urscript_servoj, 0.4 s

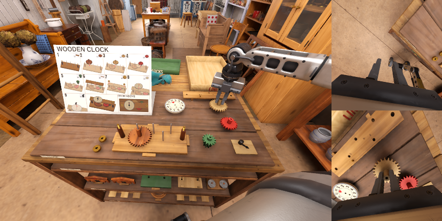R joints 81 75 -87 94 -93 84 -111, 425 -430 90, 1 0 -100, -77 -64 -1, 15. L joints 90 74 -80 101 -88 100 -151, 413 391 188, 0 0 -100, 4 -100 0, 32. Torso joints 431. Base. Head -23 45. Camera 115 -32 466, 65 -27 -71, -39 -92 0
servoj([1.4126, 1.3054, -1.5266, 1.6340, -1.6222, 1.4586, -1.9344]) # right
rq_move(219) # right
servoj([1.5757, 1.2896, -1.4043, 1.7579, -1.5344, 1.7375, -2.6305]) # left
rq_move(181) # left
set_torso([0.431])
set_base([0.000, 0.000, 0.0000])
set_head([-0.3968, 0.7846])

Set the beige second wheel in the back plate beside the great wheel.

servoj([1.5317, 1.2052, -1.5638, 1.8243, -1.5932, 1.5441, -1.6478]) # right
rq_move(255) # right
servoj([1.6111, 1.2913, -1.4485, 1.7586, -1.5266, 1.7254, -2.6308]) # left
set_base([0.000, 0.000, 0.0002])
set_head([-0.3943, 0.7848])
